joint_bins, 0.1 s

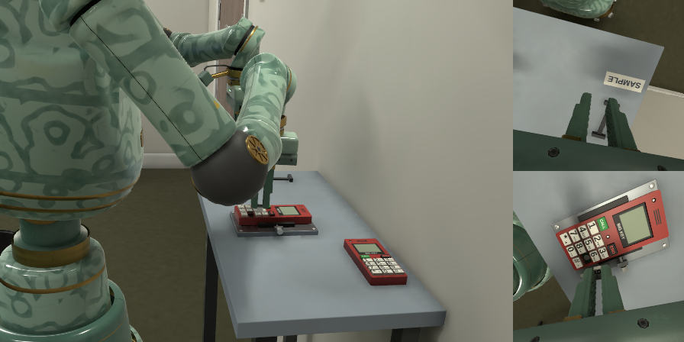R joints 44 13 -66 106 92 -136 43, 354 -22 841, 0 -1 -100, 99 -14 0, 9. L joints 36 48 -48 126 101 -128 -74, 353 225 881, 0 -1 -100, -2 100 -1, 20. Torso joints 348. Base. Camera 160 -924 1196, 19 93 -31, 98 -18 6

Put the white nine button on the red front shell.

128 126 126 127 128 128 122 15 128 128 128 128 128 128 128 46 128 128 128 128
